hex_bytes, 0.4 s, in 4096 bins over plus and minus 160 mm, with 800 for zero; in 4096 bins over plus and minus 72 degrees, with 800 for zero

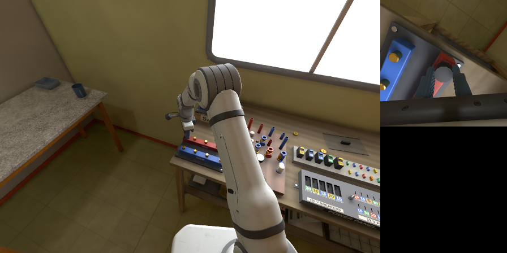R -19 706 623, 0 100 0, -24 0 97, 28. Base. Camera 743, 0 72 70, 100 0 0

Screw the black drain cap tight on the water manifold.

7FE7FB80380B7FBD02FFF800800800
